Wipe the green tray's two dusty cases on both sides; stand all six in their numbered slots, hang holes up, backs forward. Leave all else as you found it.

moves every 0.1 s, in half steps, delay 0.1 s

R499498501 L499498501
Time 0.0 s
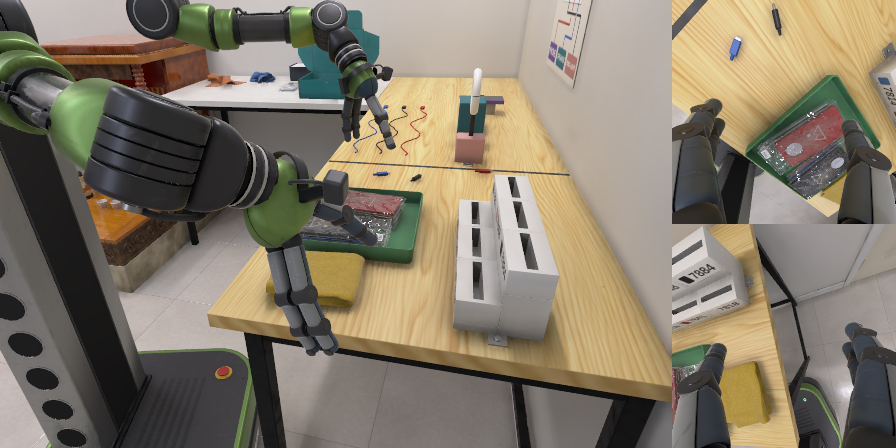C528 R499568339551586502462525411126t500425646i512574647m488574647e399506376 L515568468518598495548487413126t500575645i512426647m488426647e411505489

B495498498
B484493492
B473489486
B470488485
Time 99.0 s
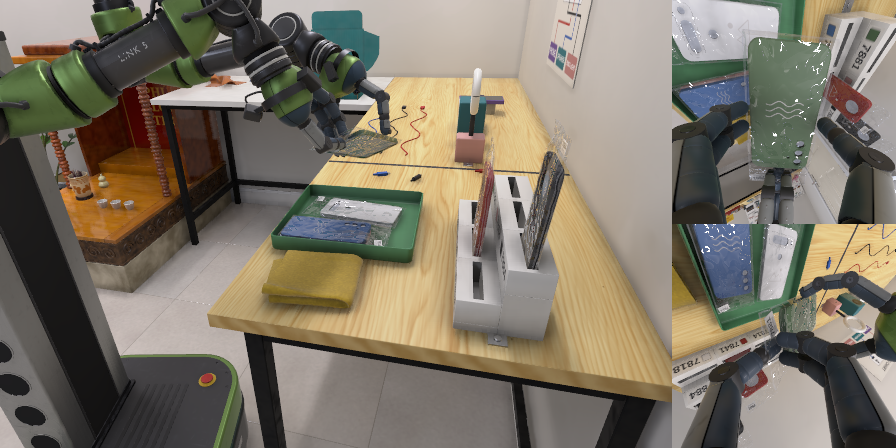C528 R498549412556568547497444583000t500488646i512500638m488500639e388526376 L509556431528581449583453471076t500546645i512453647m488453647e394526482

Ri500484487m500484487 Lt500493500i500506500m500506500
Ri500484487m500484487 Lt500493499i500506499m500506499
Lt500501500i500502500m500501500
hold
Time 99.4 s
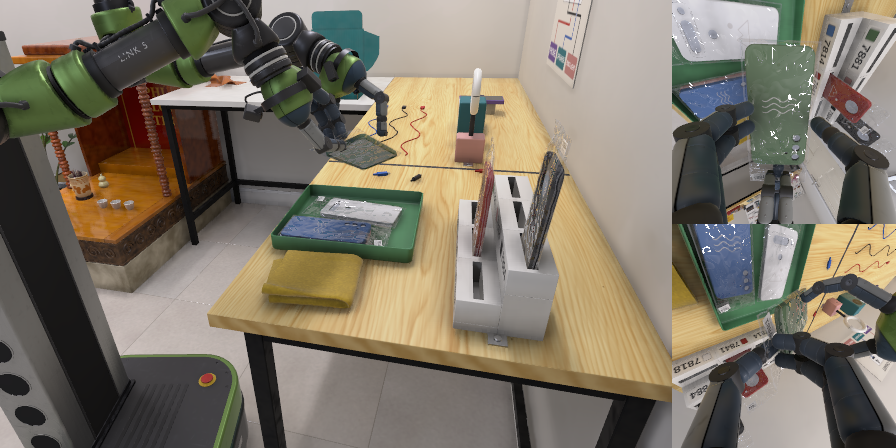C528 R498550412555568547497445583000t500486647i512496635m488496635e388526376 L509556431528581449583453471060t500537645i512460647m488461647e394526482

hold
Lt500508500i500494500m500493500
Lt500513500i500487500m500487500
Lt500512500i500488500
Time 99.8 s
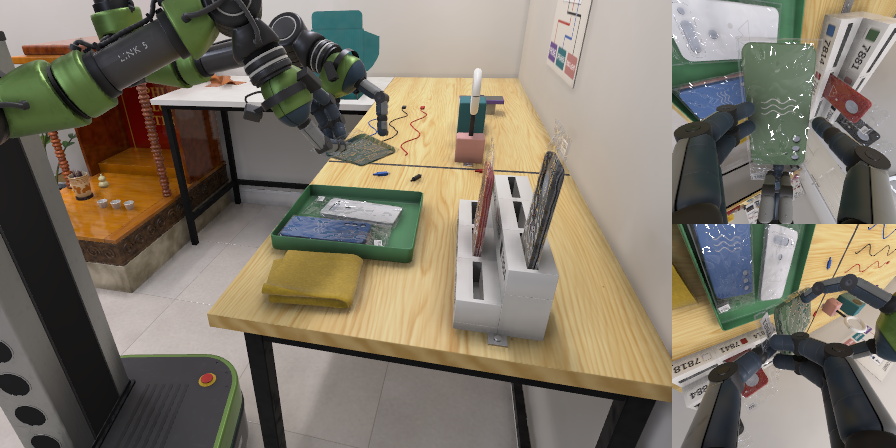C528 R498550412555568547497445583000t500485648i512495634m488495634e388526376 L509556431528581449583453471064t500541645i512460647m488460647e394526482

hold
hold
hold
L497498500
L496494501
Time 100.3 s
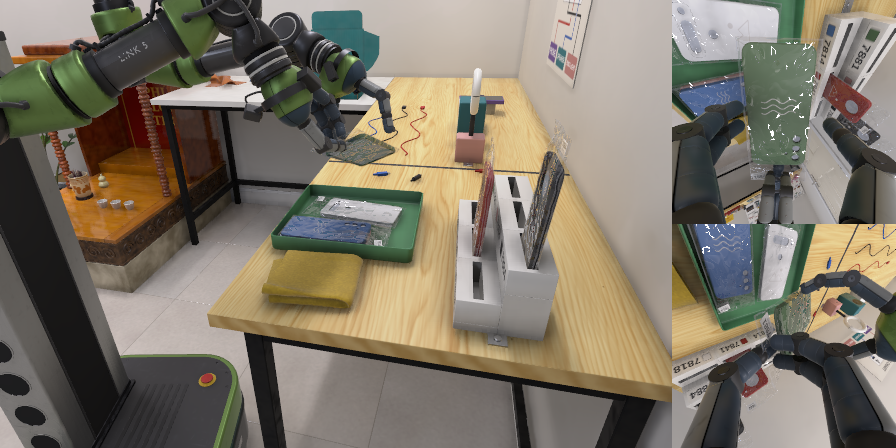C528 R498549412556568547497445583000t500485648i512495634m488495634e388526376 L509556431528581449583453471087t500553645i512448647m488448647e394526482

L491484508
R499498501500498500500 L488470516503502500500
R510494496496494501500 L482462519508510500500
R530486489486486499500 L477462513517520501500
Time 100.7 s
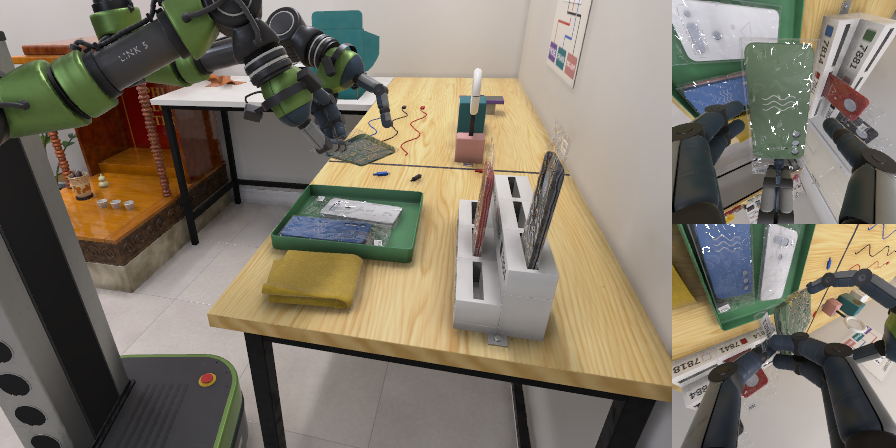C528 R498549412555569548497445583000t500485648i512495634m488495634e388526376 L508553433528582450583453470088t500553645i512448647m488448647e393526482

R556476484476476498500 L473472509524530502500
R577466484466464493500 L473484506528538501500
R594456487458454490500 L471500504530544500500
R605448493451446488500 L472512499530550500500
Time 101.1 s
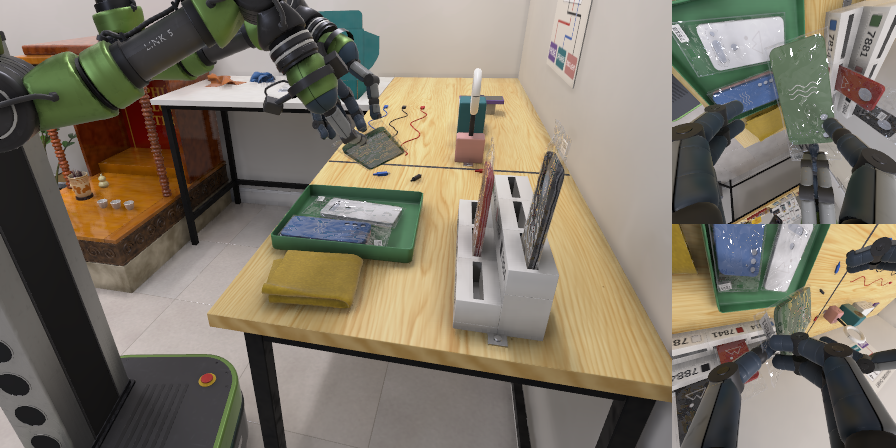C528 R508546410549574545483457589000t500485648i512494633m488494633e396525378 L503550435520588457577459451088t500553645i512448647m488448647e395526482

R613442505445438485500 L471522492531554499500
R617438515441434483500 L471530483531558499500
R619438524437434482500 L474536475531562499500
R620438528433434480500 L477542469531564499500
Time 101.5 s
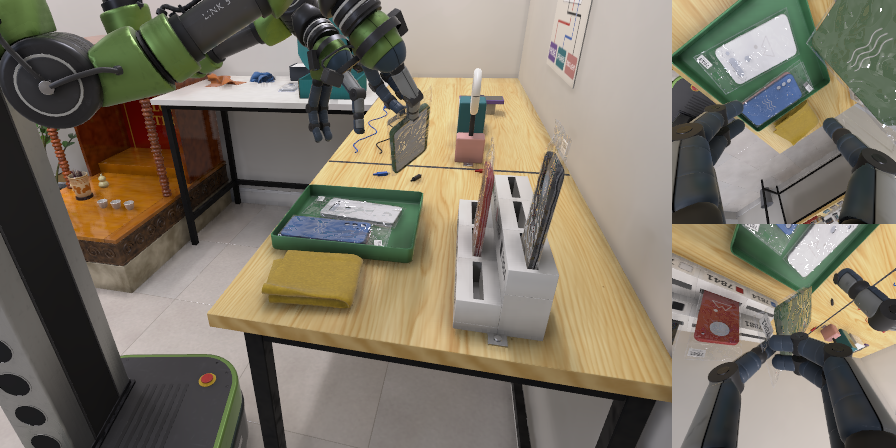C528 R527537410541584537450487585000t500485648i512494633m488494633e415520383 L499554433509595469557470423088t500553645i512448647m488448647e400525481

R619442532431436481500 L479544465530566497500
R615446533431438481500 L481546461529568496500
R606452533434444484500 L481546458524568497500
R598460527437450487500 L481544458521566497500
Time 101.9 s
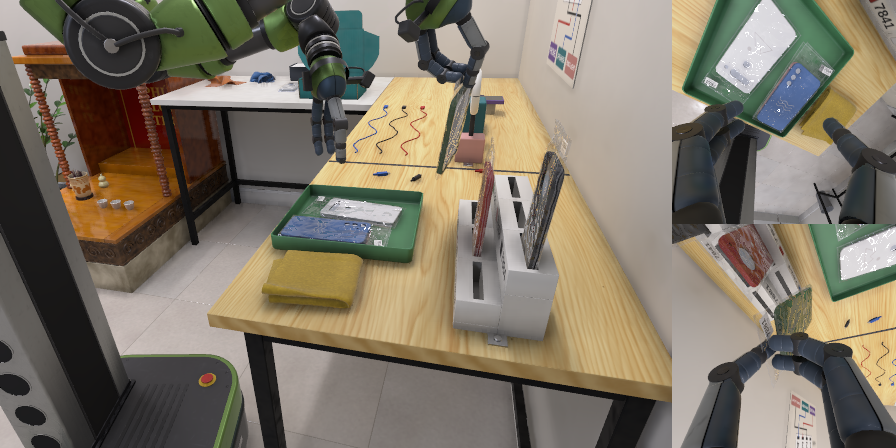C528 R547529415539591517423521560000t500485648i512494633m488494633e431510390 L496562428502599484523484404088t500553645i512448647m488448647e407523478

R587470521441458492500 L483540458520560498500
R575480510445466496500 L485538463517556498500
R559494500456478499500 L487532465514550498500
R547512495473488500500 L490526471513542499500
